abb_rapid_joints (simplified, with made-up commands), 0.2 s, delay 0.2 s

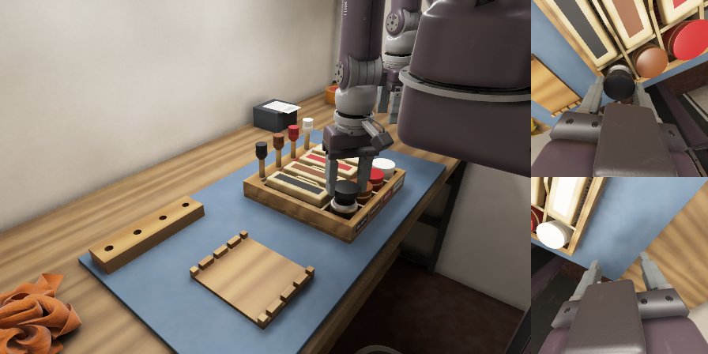R joints 24 37 30 117 0 -4 -68, 313 -299 953, 1 0 -100, 70 -71 1, 70. L joints -40 32 52 102 -1 -6 -1, 254 27 910, 0 0 -100, -66 -75 0, 54. Torso joints 868. Base. Camera -7 579 1276, 56 -66 -50, -77 -64 -2
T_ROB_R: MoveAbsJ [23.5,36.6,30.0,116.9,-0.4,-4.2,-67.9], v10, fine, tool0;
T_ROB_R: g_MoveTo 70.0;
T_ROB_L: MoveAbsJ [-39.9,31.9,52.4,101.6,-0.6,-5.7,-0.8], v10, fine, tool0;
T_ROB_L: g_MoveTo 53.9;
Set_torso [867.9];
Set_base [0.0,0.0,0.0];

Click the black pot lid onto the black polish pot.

T_ROB_R: MoveAbsJ [23.5,36.7,29.9,116.8,-0.3,-4.1,-68.0], v10, fine, tool0;
T_ROB_L: MoveAbsJ [-39.9,35.0,53.1,99.1,-0.6,-6.9,-0.7], v80, fine, tool0;
T_ROB_L: g_MoveTo 44.2;
Set_base [-0.1,0.1,0.0];
